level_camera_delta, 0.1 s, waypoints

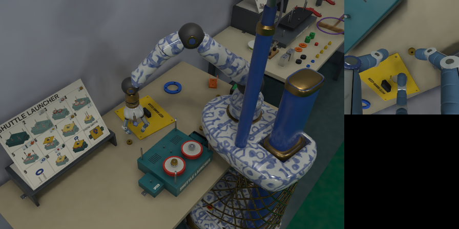R -170 1122 1056, 1 100 0, -94 1 33, 52, tips 0 -34 147, 29 17 147, -30 17 147. Base. Camera 2022, 0 70 71, 100 0 0

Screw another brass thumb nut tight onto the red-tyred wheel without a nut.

R474527526500478501499t500500500i500500500m500500500 B500500500
